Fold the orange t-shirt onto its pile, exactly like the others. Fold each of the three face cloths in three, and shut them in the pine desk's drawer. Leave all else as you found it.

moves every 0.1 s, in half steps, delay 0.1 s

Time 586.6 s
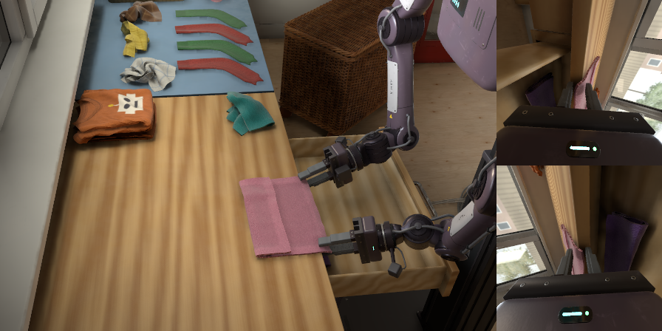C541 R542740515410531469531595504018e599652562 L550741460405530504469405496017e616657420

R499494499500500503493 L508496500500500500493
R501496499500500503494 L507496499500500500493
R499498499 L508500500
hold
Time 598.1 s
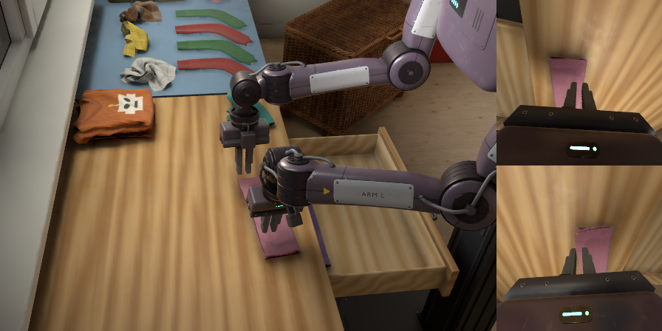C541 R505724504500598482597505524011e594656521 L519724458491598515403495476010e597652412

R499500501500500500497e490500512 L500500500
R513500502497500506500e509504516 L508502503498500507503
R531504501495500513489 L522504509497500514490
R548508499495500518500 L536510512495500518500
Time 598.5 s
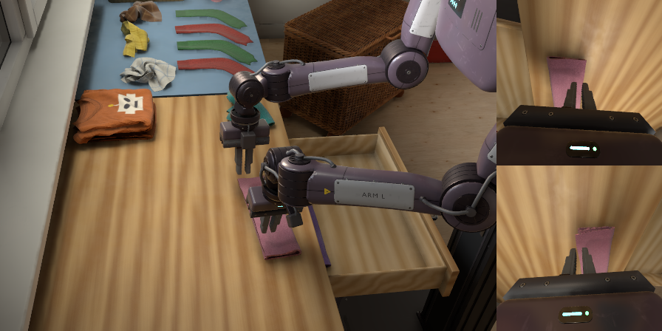C541 R505724505498598482597506525011e595656523 L519725458489598515403493476010e598653410

R554514499495500521500 L541514514495500521500
R541512500497500514500 L531514509497500514500
R517506501 L513506505500500506500
R499502501499500501500
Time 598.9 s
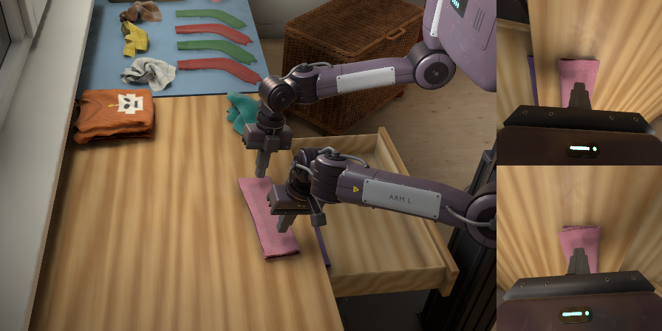C541 R515727505486597479595520524000e610658526 L527727460476597511405480476000e606653402

hold
hold
hold
hold
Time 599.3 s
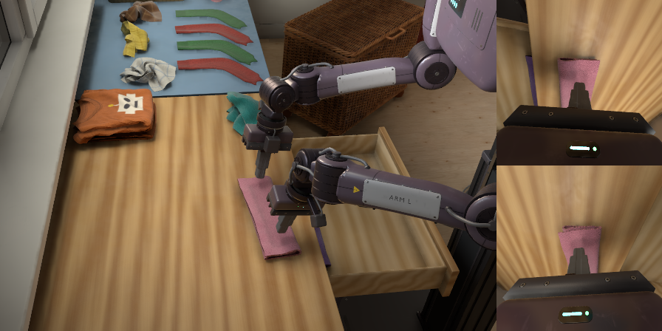C541 R515727505485596478595520524000e611658526 L526728461476596512405479476000e606653401

hold
hold
hold
hold
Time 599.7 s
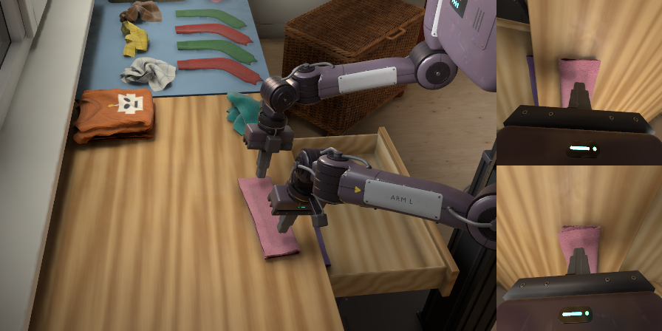C541 R515727505485596478595520524000e611658526 L526727461476596512405479476000e606653401

hold
L500500503
L499502501
hold
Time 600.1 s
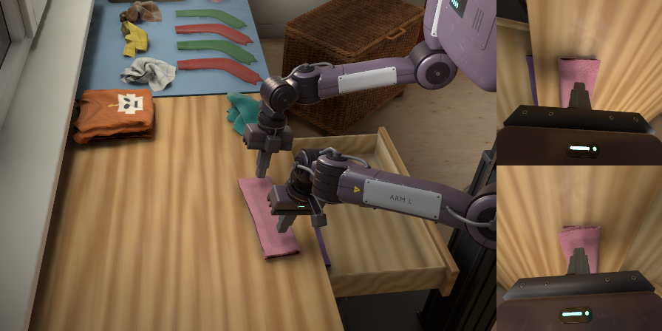C541 R515727505485596478595520524000e611658526 L526728461476596512405479476000e606653401

hold
R501510499 L503508500
R500520500 L503518500
R500522500 L501522499
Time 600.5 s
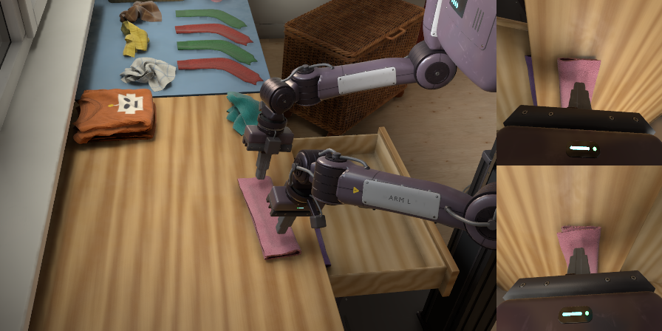C541 R515729505485596478595520524000e611658526 L526729461476596512405479476000e605653401

R499522499 L500520500
R499522499 L500520500
R499520499501500501500 L503518500
R500512500 L503510500
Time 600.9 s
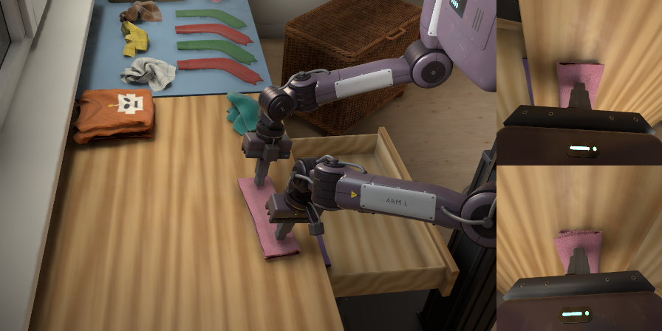C541 R514734504485596478595520524000e609658527 L526734461476596512405479476000e604653402

L501502499
hold
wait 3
R508500500499500501500 L507500502
R516500502 L514500503499502501500
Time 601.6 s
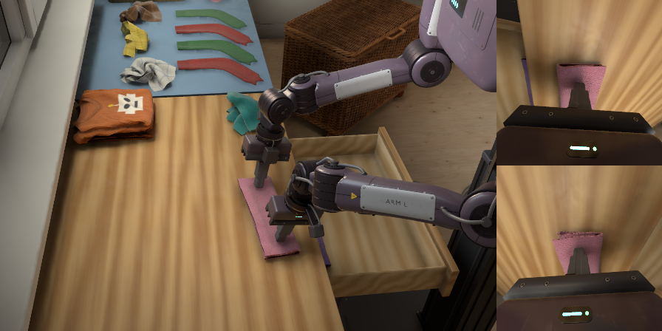C541 R514735504485596479595521524000e609658528 L526735461476596512405479476000e604653402

R521502505499502501500 L518500505
R522502506500504500500 L518500505501504501500
R525504506500504500500 L520500506
R527502508500504500500 L521502505500504500500
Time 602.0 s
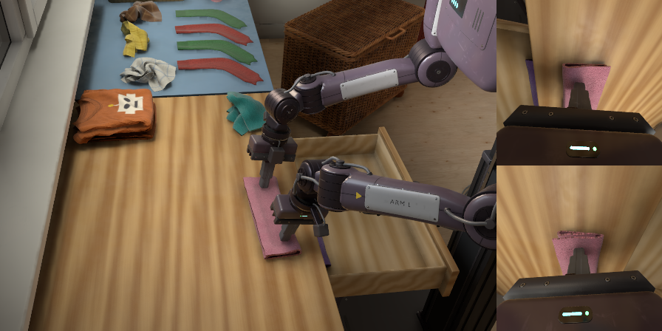C541 R518736505484596478595521522000e612658529 L529735462475596512405479478000e606653401

R529504508500504500500 L522502506500504500500
R531504507500504500500 L524502508500504500500
R532504508500504500500 L524504508500504500500
R532506508500504500500 L524502508500504500500
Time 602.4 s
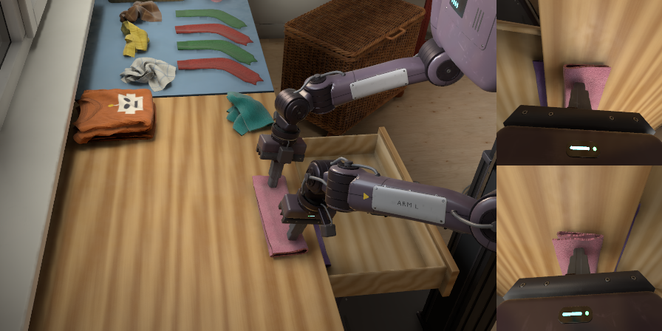C541 R524737507483596479596521520000e618657529 L533736463476596513404479481000e608653399

R532506508500504500500 L525502506500504500500
R534506507500504500500 L525504506500504500500
R534508507500504497500 L522502506500506500500
R531510507500504497500 L521502508
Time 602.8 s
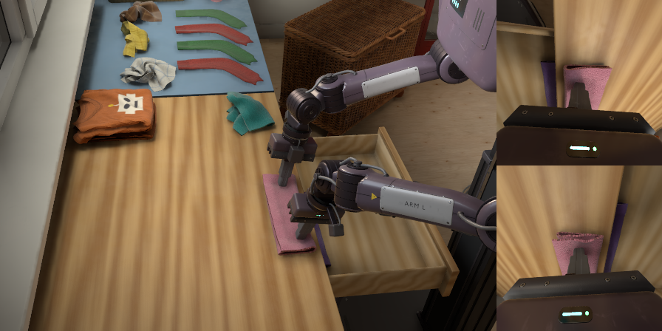C541 R530737508481596479596522516000e625656531 L538737464476596514404478484000e610653398

R528510507501504499500 L521504508500504500500
R529510508501504499500 L520502506
R528510507 L518502505500504500500
R525510506500502497500 L515504505
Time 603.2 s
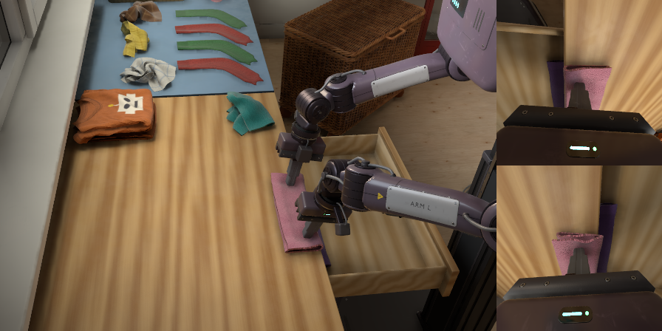C541 R535737510481596480597522514000e630655532 L542737466476596514403478487000e611652396

R517510503
L504502502
hold
hold
R510510502 L506502500
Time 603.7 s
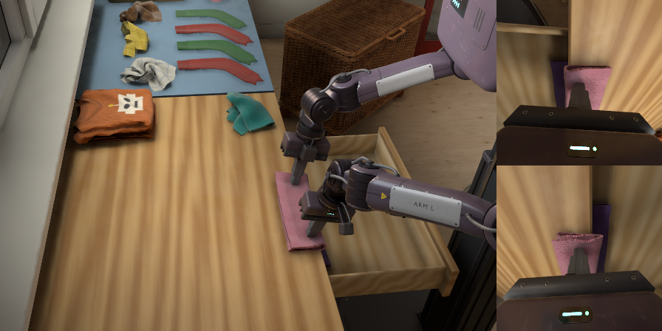C541 R537737510481596480597522513000e632654532 L544737466476596515403478488000e612652396

R510508502499498499500 L510502502499498499500
R510506502499494499500 L513502502499494499500
R510506502500494497500 L514502503500494500500
R510508502500494497500 L516502502500494500500
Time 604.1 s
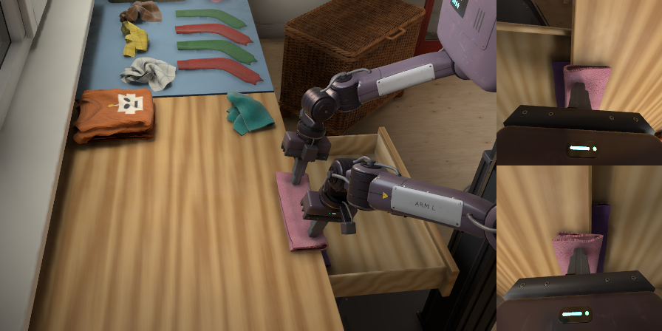C541 R538737510481596479596522514000e632654532 L545737466477596514403479486000e613653396

R510506502500494497500 L514504503500494500500
L510504502500496500500
R506506500500498500500 L506502500
R506506500
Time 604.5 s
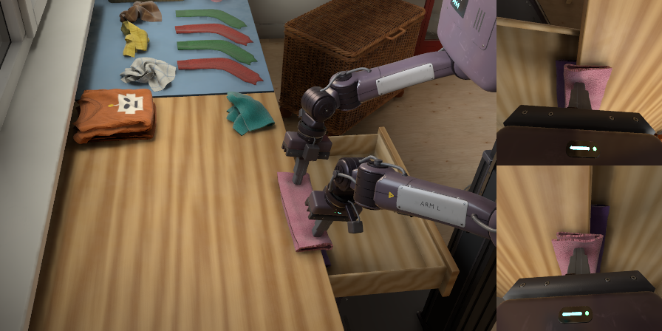C541 R539737511482596479596521518000e632654532 L548737467476596513404478482000e614653395

hold
R506506500500500497500
hold
hold
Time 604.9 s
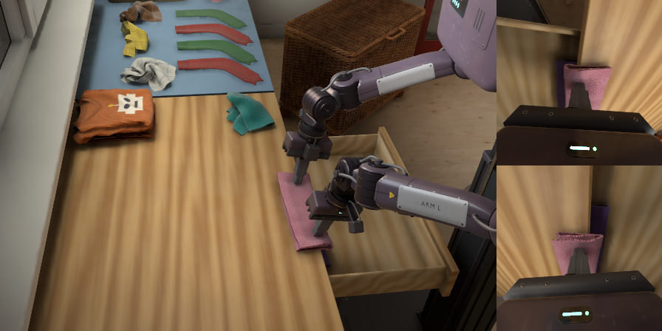C541 R539737511482596479596522518000e632654532 L548737467476596513404478482000e614653395

R506498500 L501492499
R506488500500500500510 L501484499500500500510
R503482500498500504506 L501480499500500506506
R503480500497502511509 L503478500498500513509
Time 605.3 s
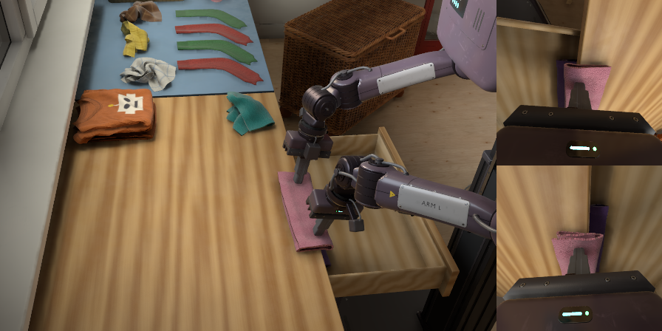C541 R539735511482596479596522518000e634654532 L548735467475596513404478482000e615652394

R508480500495502518500 L508478503497502520500
R514478500495502524512 L514478503498504524507
R520480503495504527500 L520480503498504527500
R523484504495504527506 L523484504498504527515
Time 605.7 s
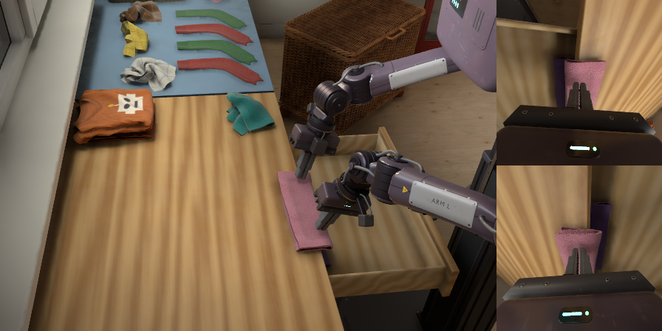C541 R541731511468592476592536515012e644649535 L550730467461591512408463485003e611648386

R523490504495502527500e548470504 L523490501498504527500
R523496504495502527505e544470500 L520496501496502528505
R527500505493500528500e541470503 L521502502496500528500
R532504505493500528506 L523504504496500528505
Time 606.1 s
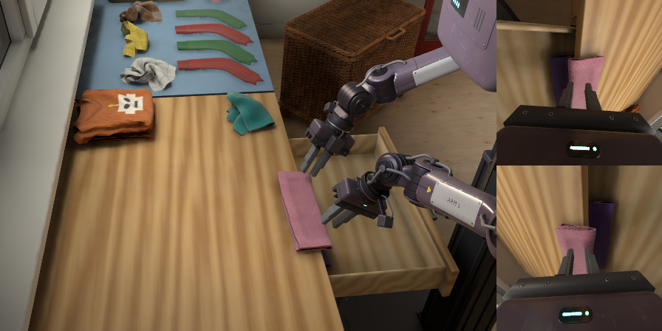C541 R546729511450582473583555512021e654642536 L555729468444582511417445488022e606646386

R534504507495500530500 L524504502495500530500
R531504504495498530505 L521504502496500531505
R524506502495498530500 L517504501498500530500
R517508503495500527500 L511506500496500528500
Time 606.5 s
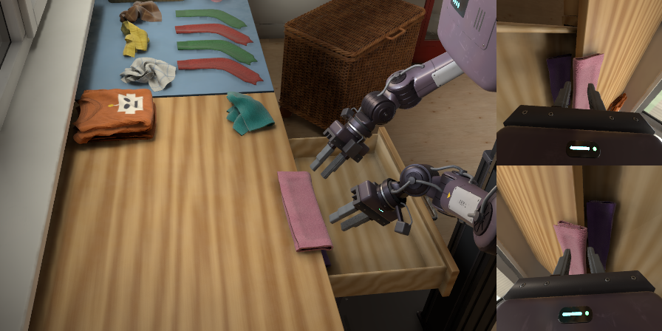C541 R553730513434568470569572510032e660637537 L559730468427568510431428490032e606650394

R508510503495500524500 L506510500496500525500
R503514500496500523504 L501514501496500523504
R500518500498500521500 L500518500497500520500e534518539
R500522500498500518500 L500522500498498518500e543518542
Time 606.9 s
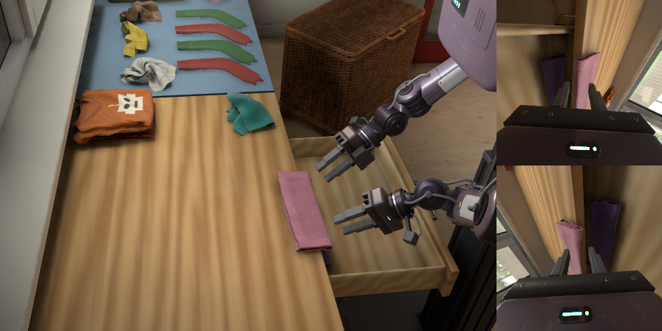C541 R554733513423556468556582508036e659638538 L560732468417555509444417492036e609654401

R500526500497500520500 L501528499498498518500
R499528499498500518500 L500526500498500518500
R499518499498500510500 L499516499498500513500
L501506499498500504503
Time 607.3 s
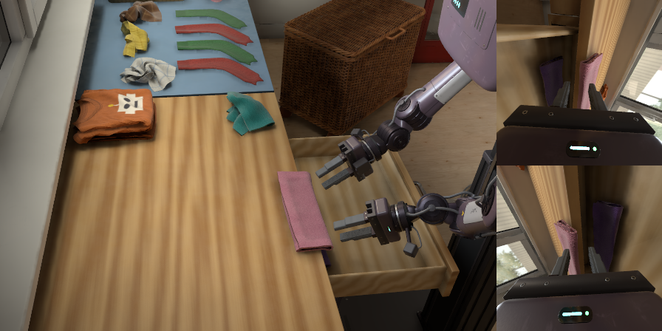C541 R554738513416543467544590506036e653643539 L560738468410543508457410493036e617657411

R501500499500500500500 L501500499
hold
hold
hold
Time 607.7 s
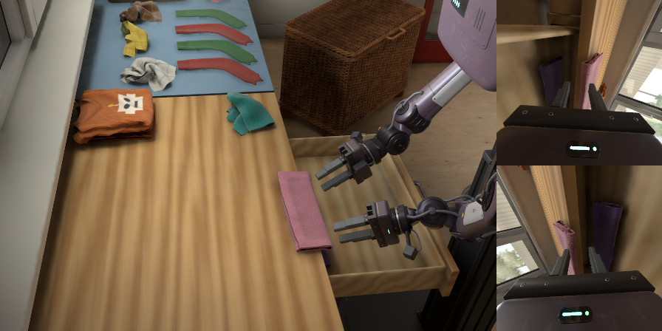C541 R554739513416542467543590506036e652643539 L560738468409541507458409494039e617657413

hold
R490496495 L490498501
R478492491 L477496502
R472492488 L473496503
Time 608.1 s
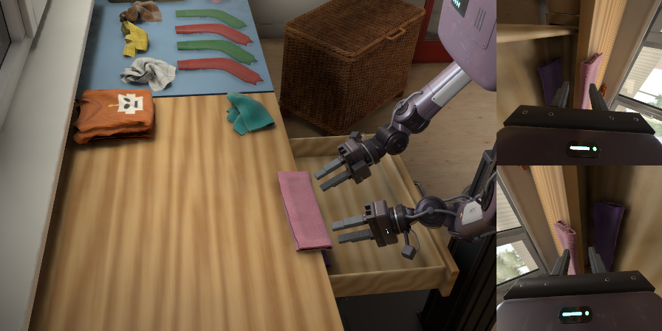C541 R552738512416542467543590506036e652643539 L558738469409541507458409494039e617657413

R475496491500500503500 L474498502501502499500
R478498494 L477498499
R479498495 L480500497
R480500497 L480502497
